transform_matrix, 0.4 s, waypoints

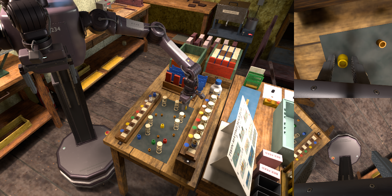R 444 -11 495, 0 0 -100, 0 -100 0, 110. L 337 645 16, 0 0 -100, 35 -94 0, 32. Base. Camera 986 46 864, -66 33 -68, 43 90 2
right matrix: 1.000 0.000 -0.002 0.444 0.000 -1.000 -0.002 -0.011 -0.002 0.002 -1.000 0.495; gripper: 0.110
left matrix: 0.935 0.354 -0.001 0.337 0.354 -0.935 -0.004 0.645 -0.002 0.003 -1.000 0.016; gripper: 0.032
base: 0.000 0.000 0.000

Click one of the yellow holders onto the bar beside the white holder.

right matrix: 1.000 0.000 -0.003 0.443 0.000 -1.000 -0.003 -0.012 -0.003 0.003 -1.000 0.495
left matrix: 0.935 0.355 0.000 0.337 0.355 -0.935 0.000 0.645 0.000 0.000 -1.000 0.015; gripper: 0.010
